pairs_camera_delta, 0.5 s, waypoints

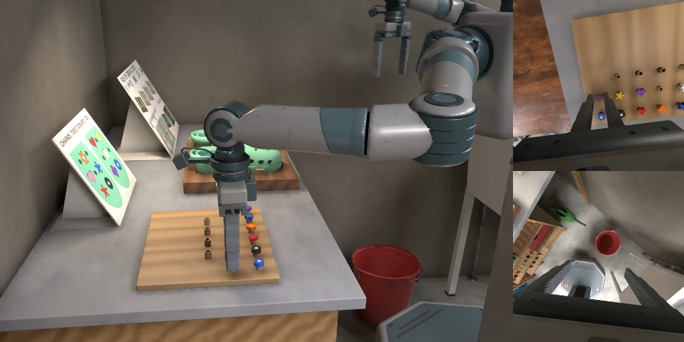R 460 -343 1697, 0 94 34, 80 -20 57, 128. L -45 165 913, 0 94 34, -11 -34 93, 24. Base. Camera 501, 0 -94 -34

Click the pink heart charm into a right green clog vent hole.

R: rotation rx=-0.1 ry=+0.0 rz=+0.0 | L: position x=+1 y=-23 z=+4 rotation rx=+0.2 ry=-0.1 rz=+0.1 grip=-24 | base forward=+0 left=+0 turn_left=+0.0
